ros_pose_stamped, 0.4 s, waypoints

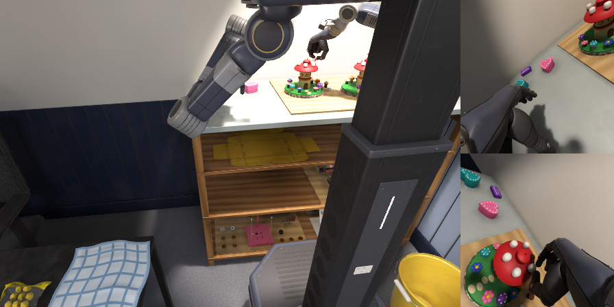R 577 -121 1004, 9 -4 -100, 91 41 7, 2, tips 18 33 106, 19 57 108, 7 44 67, -10 42 60, -22 40 55. L 407 234 975, 0 0 -100, -100 0 0, 96, tips 15 12 123, 21 -106 124, 4 -106 125, -13 -107 122, -28 -104 102. Base. Camera -532 367 1303, 83 -8 -55, -11 -99 -3
right_pose: {position: {x: 0.5768, y: -0.1211, z: 1.0045}, orientation: {x: 0.544, y: 0.838, z: 0.010, w: 0.049}}
right_gripper: {position: 0.0020}
right_thumb: {thumb_x: 0.0178, thumb_y: 0.0334, thumb_z: 0.1062}
right_index: {index_x: 0.0188, index_y: 0.0568, index_z: 0.1082}
right_middle: {middle_x: 0.0066, middle_y: 0.0441, middle_z: 0.0672}
right_ring: {ring_x: -0.0096, ring_y: 0.0416, ring_z: 0.0597}
right_little: {little_x: -0.0217, little_y: 0.0399, little_z: 0.0546}
left_pose: {position: {x: 0.4071, y: 0.2340, z: 0.9746}, orientation: {x: 0.707, y: -0.707, z: -0.001, w: 0.001}}
left_gripper: {position: 0.0960}
left_thumb: {thumb_x: 0.0150, thumb_y: 0.0120, thumb_z: 0.1231}
left_index: {index_x: 0.0211, index_y: -0.1057, index_z: 0.1242}
left_middle: {middle_x: 0.0040, middle_y: -0.1062, middle_z: 0.1253}
left_ring: {ring_x: -0.0126, ring_y: -0.1069, ring_z: 0.1215}
left_little: {little_x: -0.0282, little_y: -0.1044, little_z: 0.1022}
base: {forward: 0.0000, left: 0.0000, turn_left: 0.000}

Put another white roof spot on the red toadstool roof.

right_pose: {position: {x: 0.5767, y: -0.1226, z: 0.9955}, orientation: {x: 0.545, y: 0.838, z: -0.001, w: 0.046}}
right_gripper: {position: 0.0001}
right_thumb: {thumb_x: 0.0178, thumb_y: 0.0350, thumb_z: 0.1053}
right_index: {index_x: 0.0193, index_y: 0.0543, index_z: 0.1070}
right_middle: {middle_x: 0.0066, middle_y: 0.0441, middle_z: 0.0670}
right_ring: {ring_x: -0.0097, ring_y: 0.0417, ring_z: 0.0596}
right_little: {little_x: -0.0214, little_y: 0.0398, little_z: 0.0547}
left_pose: {position: {x: 0.4068, y: 0.2337, z: 0.9748}, orientation: {x: 0.707, y: -0.707, z: 0.000, w: 0.001}}
